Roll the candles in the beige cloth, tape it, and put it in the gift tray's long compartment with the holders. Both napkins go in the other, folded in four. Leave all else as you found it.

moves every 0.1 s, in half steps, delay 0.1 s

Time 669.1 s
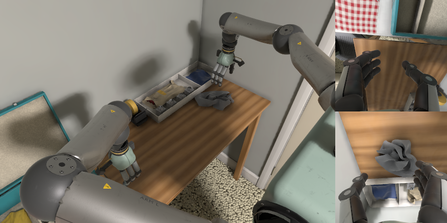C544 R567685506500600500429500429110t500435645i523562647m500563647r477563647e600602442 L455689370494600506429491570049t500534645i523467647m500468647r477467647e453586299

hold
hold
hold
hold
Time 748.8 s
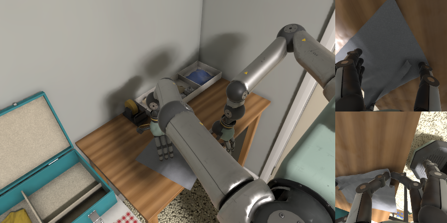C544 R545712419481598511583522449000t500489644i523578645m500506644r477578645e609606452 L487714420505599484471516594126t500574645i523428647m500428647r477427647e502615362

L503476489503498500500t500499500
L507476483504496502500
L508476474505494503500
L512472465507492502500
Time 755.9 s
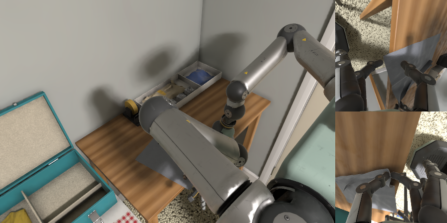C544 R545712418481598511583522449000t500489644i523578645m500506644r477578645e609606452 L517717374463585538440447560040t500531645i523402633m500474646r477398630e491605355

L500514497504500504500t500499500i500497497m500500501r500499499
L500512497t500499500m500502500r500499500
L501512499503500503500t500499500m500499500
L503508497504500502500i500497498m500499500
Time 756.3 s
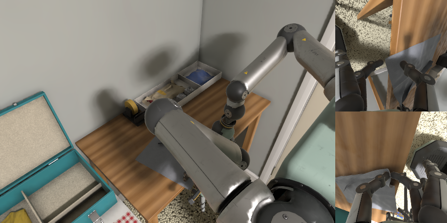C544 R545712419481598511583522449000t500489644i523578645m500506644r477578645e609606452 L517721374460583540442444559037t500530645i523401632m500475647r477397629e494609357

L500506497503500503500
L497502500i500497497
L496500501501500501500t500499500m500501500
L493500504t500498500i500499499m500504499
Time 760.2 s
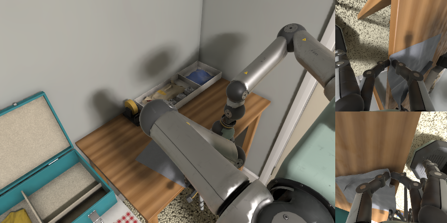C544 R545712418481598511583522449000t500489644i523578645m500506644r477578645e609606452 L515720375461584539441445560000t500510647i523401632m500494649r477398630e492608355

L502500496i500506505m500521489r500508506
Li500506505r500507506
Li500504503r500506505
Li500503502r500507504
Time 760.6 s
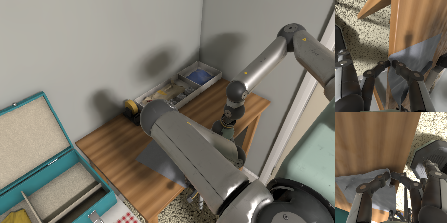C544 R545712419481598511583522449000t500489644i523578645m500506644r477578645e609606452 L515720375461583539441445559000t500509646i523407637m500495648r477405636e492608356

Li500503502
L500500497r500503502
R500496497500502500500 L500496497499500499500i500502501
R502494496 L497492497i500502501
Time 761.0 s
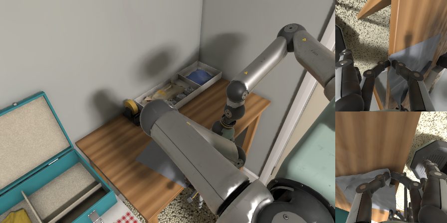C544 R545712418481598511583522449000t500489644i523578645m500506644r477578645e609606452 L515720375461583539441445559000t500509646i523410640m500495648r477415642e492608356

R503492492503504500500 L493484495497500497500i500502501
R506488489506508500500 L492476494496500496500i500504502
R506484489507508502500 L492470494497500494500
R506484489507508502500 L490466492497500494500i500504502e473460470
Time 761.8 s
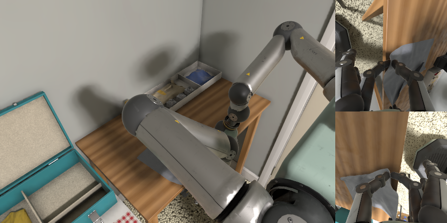C544 R548708416481596518577526442000t500489644i523578645m500506644r477578645e604603450 L512710373466587535438451562000t500509646i523418644m500495648r477413642e483596346

R497472497504506502500 L486464499496500496500
R493468498504508504500 L483460502496500496500i500502501
R490462501503508506500 L480458505495500494500i500502501
R489458502501508504500e500468494 L478458506495500494500
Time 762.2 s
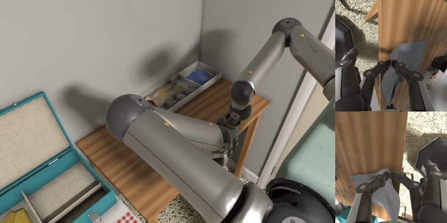C544 R547702416480595522574530439000t500489644i523578645m500506644r477578645e602599449 L508702374470590532437456564000t500509646i523421645m500495648r477413642e477588337

R487454504501508504500 L477456507495500494500i500501500
R486452505501506504500 L475454509495500494500
R484452506501504504500e508458490 L474454510496500496500
R483452508500504503500e505446485 L474454513495500497500e494470460
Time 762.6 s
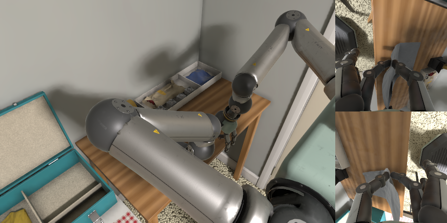C544 R544692417478595524569533435000t500489644i523578645m500506644r477578645e603592448 L503692375474592528435462565000t500509646i523423645m500495648r477413641e472581325

R483450508500504503500e506454486 L474454513495500497500e498470464
R484452509e508470490 L474454513497500497500
R481454512e510476493 L474454516497498497500
R476454516e509476492 L471454518
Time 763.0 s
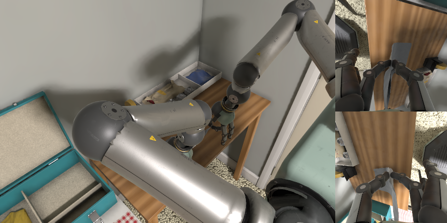C544 R540682419476594525567534434000t500489644i523578645m500506644r477578645e605582446 L497683378476594525434466567000t500509646i523423645m500495648r477413641e471575316

R474452518 L469452520499500499500
R471450521499500499500 L469450520
R468450524e501474489 L468450521499500499500
R467452527499500499500e498460480 L466452525
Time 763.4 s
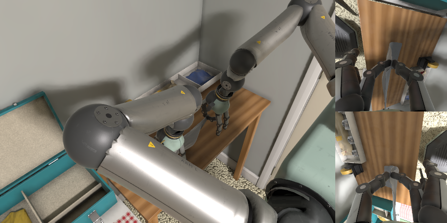C544 R535673422477594524567534434000t500489644i523578645m500506644r477578645e607577444 L491674382478594524433467567000t500509646i523423645m500495648r477413641e471571310

R466452528499500499500e495464480 L466454525
R466452528e492478485 L468454524499500499500
R469456528499502499500e491486490 L469456525
R470460527 L470460527
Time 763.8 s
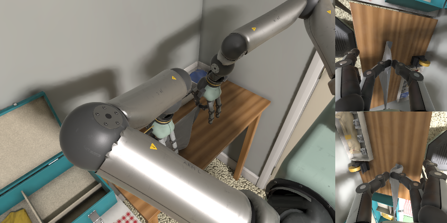C544 R527663428478595523567532433000t500489644i523578645m500506644r477578645e606570440 L484663388478595523433468567000t500509646i523423645m500495648r477413641e472567308

R473466524500500500500 L475466526
R476470524 L478468523
R477470526 L479470522
R477472526 L478472523
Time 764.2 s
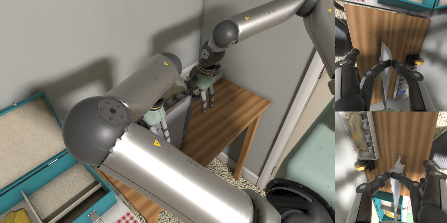C544 R520654435479595522567531433000t500489644i523578645m500506644r477578645e604568438 L476654394479595523433469567000t500509646i523423645m500495648r477413641e473565309

R476472524 L476474524
R476474524 L475474526
R476474524 L477474526e514492522
R478476523 L479474524e516490521
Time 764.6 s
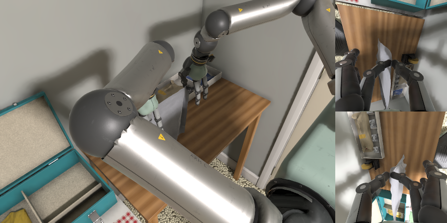C544 R515649440479595522567531433000t500489644i523578645m500506644r477578645e601566436 L471649399479595523433469567000t500509646i523423645m500495648r477413641e475564311

R480476523 L482476522
R482478519 L482480519
R485482516 L484484515
R488486514 L487486512
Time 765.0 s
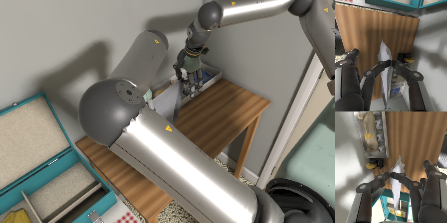C544 R510644446479595522567531433000t500489644i523578645m500506644r477578645e598565434 L467644405479595523433469567000t500509646i523423645m500495648r477413641e478562315

R491488508 L491488508
R496492504 L496492504
hold
hold
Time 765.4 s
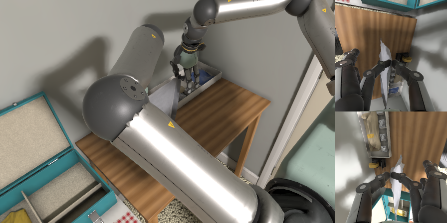C544 R507641448479595523567531433000t500489644i523578645m500506644r477578645e596565433 L464642407479595523433469567000t500509646i523423645m500495648r477413641e479562316

L503498500
hold
L501498499
R501498499
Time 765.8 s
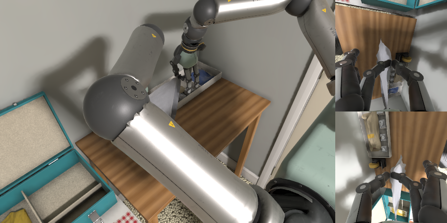C544 R507641449479595523567531433000t500489644i523578645m500506644r477578645e596565433 L463642408479595523433469567000t500509646i523423645m500495648r477413641e479562317

hold
hold
hold
hold
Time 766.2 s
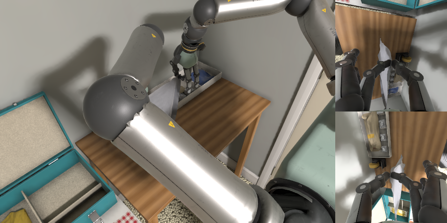C544 R507641449479595523567531433000t500489644i523578645m500506644r477578645e596565433 L463642408479595523433469567000t500509646i523423645m500495648r477413641e479562317

hold
hold
hold
hold
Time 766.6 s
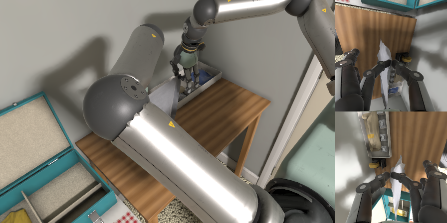C544 R507641449479595523567531433000t500489644i523578645m500506644r477578645e596565433 L463642408479595523433469567000t500509646i523423645m500495648r477413641e479562317

hold
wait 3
R503504497 L503504497
R504510496 L504512496
R506520495 L506520495
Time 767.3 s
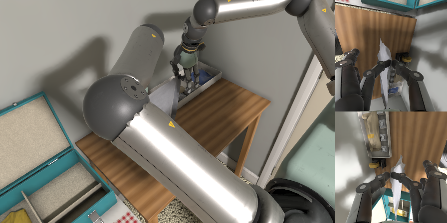C544 R507641449479595523567531433000t500489644i523578645m500506644r477578645e596565433 L463642408479595523433469567000t500509646i523423645m500495648r477413641e479562317

R507528493 L506526492
R509532492e498510507 L508530490
R509532489 L509532489
R511530488 L511532488
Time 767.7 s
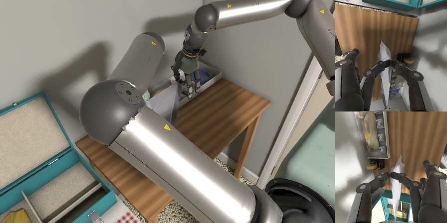C544 R508646448479595523567531433000t500489644i523578645m500506644r477578645e597567435 L464647407479595523433469567000t500509646i523423645m500495648r477413641e477565316

R512530486 L512530486
R515528484 L516528485
R518528481 L518528481
R522528477 L521528476
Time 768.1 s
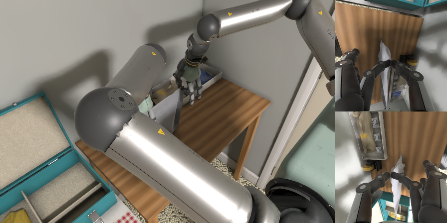C544 R510654445479595523567531433000t500489644i523578645m500506644r477578645e598570437 L467655404479595523433469567000t500509646i523423645m500495648r477413641e475567315

R525528474501500501500 L523528474501500501500
R525528474 L525528474
R526530472 L527530473
R524530473 L525530474e496506496
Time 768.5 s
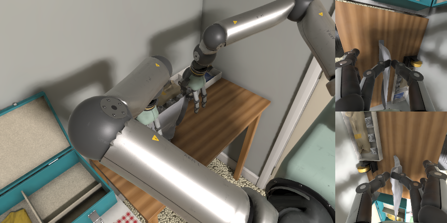C544 R515661440478595523567532433000t500489644i523578645m500506644r477578645e600572439 L472662399478595523433468567000t500509646i523423645m500495648r477413641e472570313

R525528474501500501500 L524528473501500501500
R527528473 L525528474
R527530473e501506504 L527530473
R527532473 L526530472
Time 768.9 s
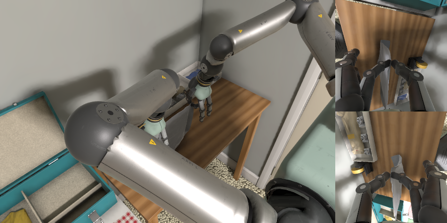C544 R520668435477594524567533433000t500489644i523578645m500506644r477578645e602575441 L477668394477594524433467567000t500509646i523423645m500495648r477413641e471571312

R526530472501500501500 L526530472
R526530472 L527530473501500501500
R527528473 L527528473
R527526473 L526526472
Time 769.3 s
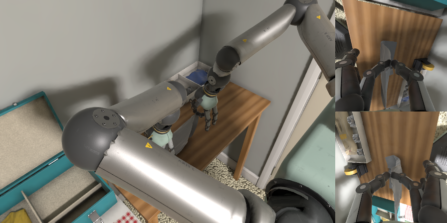C544 R526675429477594525566534433000t500489644i523578645m500506644r477578645e602577442 L482675388477594524433466566000t500509646i523423645m500495648r477413641e469574311

R525526474 L526526472
R525524474 L525526474
R526526472 L525526474
R527526470 L527524473
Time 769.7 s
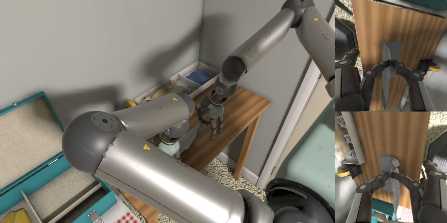C544 R530680424477594525566534433000t500489644i523578645m500506644r477578645e601579443 L487681383477594525433466566000t500509646i523423645m500495648r477413641e468576312

R527526470 L527526470e499510511
R527524473 L527524470e501508513
R527524473 L527524473e501510513
R524522473 L524522476
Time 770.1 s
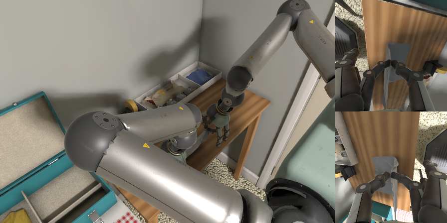C544 R537687418477594525566534433000t500489644i523578645m500506644r477578645e599582444 L493687377477594525433466566000t500509646i523423645m500495648r477413641e468578314

R521518476 L522520477
R518514481e485506495 L518514481
R515512487e488504495 L514510485
R510506491 L509506489
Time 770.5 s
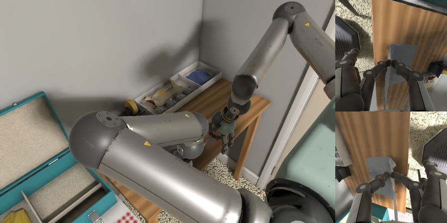C544 R541691413477594525566534433000t500489644i523578645m500506644r477578645e596584443 L498692372477594525433466566000t500509646i523423645m500495648r477413641e468581317

R506502495 L506504495
hold
hold
hold
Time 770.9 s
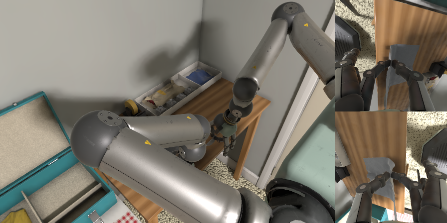C544 R542692412477594524566534433000t500489644i523578645m500506644r477578645e596584443 L499693371477594524433466566000t500509646i523423645m500495648r477413641e468581318

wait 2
R501498499501500501500
L503498500
hold
L501498499
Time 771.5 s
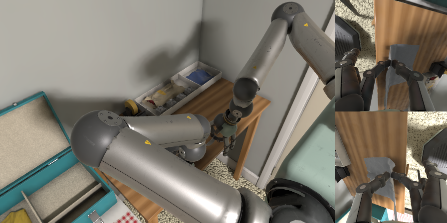C544 R542692412476594525566534433000t500489644i523578645m500506644r477578645e595584443 L499693371477594524433466566000t500509646i523423645m500495648r477413641e468581318

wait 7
R501498501499500499500 L500496500
R498496504497500497500 L497496503499500499500
R494492505495500494500 L494494508495500494500
R490492509493500493500 L492492510492500494500
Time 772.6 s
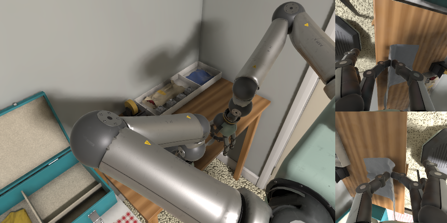C544 R542692412477594524567533433000t500489644i523578645m500506644r477578645e596584443 L499693371477594524433467567000t500509646i523423645m500495648r477413641e468581317

R488492514492500491500 L489490512490500492500
R486490515489500491500 L486490515491500490500
R486490515489500491500 L485490516491500490500
R485492516489500491500 L484492515489500491500
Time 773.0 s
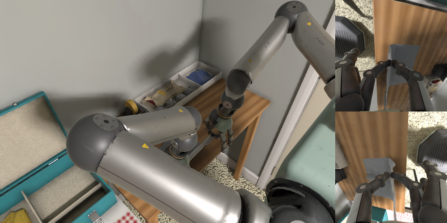C544 R540691415483597519568525432000t500489644i523578645m500506644r477578645e599584444 L497691374482597518432474568000t500509646i523423645m500495648r477413641e467581315

R485494516490500492500 L484494515489500491500
R485498516490500492500 L485498516492500491500
R483500518492500491500 L483500518492500491500
R479502519493500493500 L482502519492500491500
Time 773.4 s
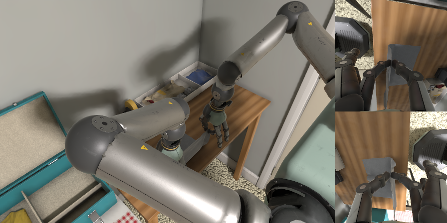C544 R536690419490599510570514430000t500489644i523578645m500506644r477578645e600585445 L493690378490599510430486570000t500509646i523423645m500495648r477413641e467581315

R478504520493500493500 L479504522492500491500
R478504523492500491500 L478504523492500494500
R478506523490500492500 L478504523492500494500e511506528
R478508523492500494500 L479506524493500493500e511506528
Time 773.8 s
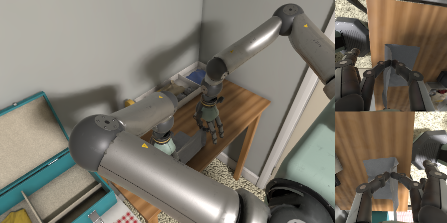C544 R531690423497600504571505429000t500489644i523578645m500506644r477578645e596586444 L488691383497600504429495571000t500509646i523423645m500495648r477413641e467583318

R478508520493500493500 L480508523493500493500
R478508520495500494500 L481508520493500493500
R479510519495500494500 L479510519493500493500
R479512519495500494500e465510485 L481512520493500495500
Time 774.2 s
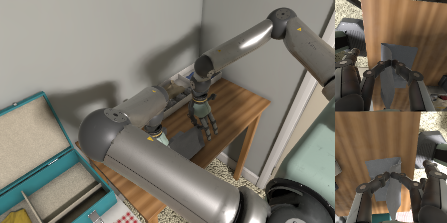C544 R526693428502600498571497429000t500489644i523578645m500506644r477578645e591589442 L483693388502600498430503571000t500509646i523423645m500495648r477413641e469585323

R481516517495500494500 L482516519493500495500
R481518517493500495500 L485518519495500494500
R482520516495500497500 L483522518496500496500
R482522516496500496500 L483522518496500496500
